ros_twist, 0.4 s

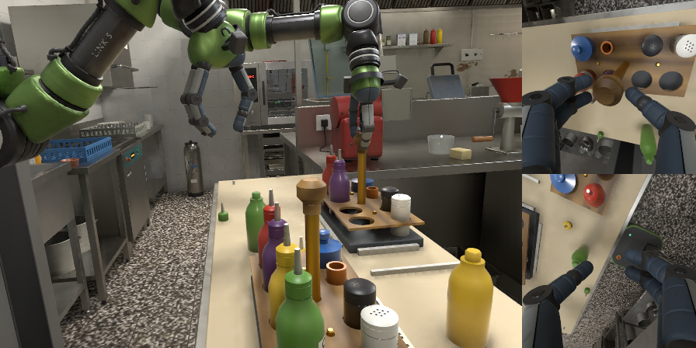R 415 -222 1183, 0 0 -100, -88 -47 0, 38, tips 0 -28 145, 12 27 147, -12 26 146. L 714 -39 1122, 7 28 -96, -15 -95 -29, 40, tips 0 29 146, 12 -28 146, -12 -28 147. Base. Camera 415 -814 1238, 9 97 -23, 99 -11 -5

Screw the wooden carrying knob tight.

right_twist: {linear: {x: 0.000, y: 0.000, z: 0.000}, angular: {x: 0.00, y: 0.00, z: 0.00}}
right_gripper: {position: 0.038}
right_thumb: {thumb_x: 0.000, thumb_y: 0.000, thumb_z: 0.000}
right_index: {index_x: 0.000, index_y: 0.000, index_z: 0.000}
right_middle: {middle_x: 0.000, middle_y: 0.000, middle_z: 0.000}
left_twist: {linear: {x: 0.000, y: 0.000, z: 0.000}, angular: {x: 0.00, y: 0.00, z: 0.00}}
left_gripper: {position: 0.014}
left_thumb: {thumb_x: 0.000, thumb_y: -0.028, thumb_z: -0.011}
left_index: {index_x: 0.000, index_y: 0.019, index_z: -0.007}
left_middle: {middle_x: 0.000, middle_y: 0.020, middle_z: -0.005}
cmd_vel: {linear: {x: 0.000, y: 0.000}, angular: {z: 0.000}}
